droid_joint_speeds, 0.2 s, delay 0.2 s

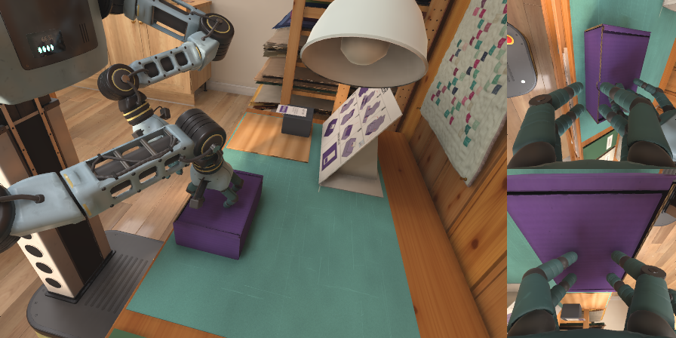R joints 41 27 -60 98 60 -79 -123, 436 -17 798, 1 37 -93, -100 2 -1, 46, tips 18 -27 130, 19 35 132, -19 31 131, -19 -31 131. L joints 71 18 -109 130 33 -97 -64, 319 13 830, 50 -1 -87, 87 -2 50, 22, tips 19 19 131, 19 -19 131, -19 -19 131, -19 19 131. Torso joints 678. Base. Camera 601 -494 1246, -14 79 -59, 97 22 7

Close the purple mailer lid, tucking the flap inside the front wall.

[0.00, 0.00, 0.00, -0.01, 0.00, 0.00, 0.00, 0.51, 0.001, -0.006, -0.001, 0.000, -0.006, -0.004, 0.000, 0.000, 0.000, 0.000, 0.000, 0.000, 0.00, 0.00, 0.00, 0.00, 0.00, 0.00, 0.00, 0.80, 0.000, 0.000, 0.000, 0.000, 0.000, 0.000, 0.000, 0.000, 0.000, 0.000, 0.000, 0.000, 0.000, 0.000, 0.000, 0.00]
